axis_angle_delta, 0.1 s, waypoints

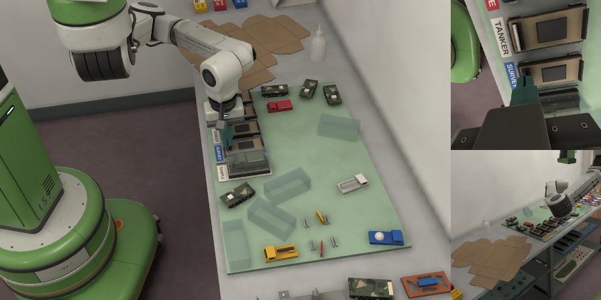R 528 139 61, 0 0 -100, 93 36 0, 2. Base. Camera 802 -723 935, -22 67 -71, 97 23 -8

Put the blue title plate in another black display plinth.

position: 0.0 0.1 -0.7; rotation: 0.29 -0.94 -0.15 0.1; gripper: 0.0
base: 0.0 0.0 0.0
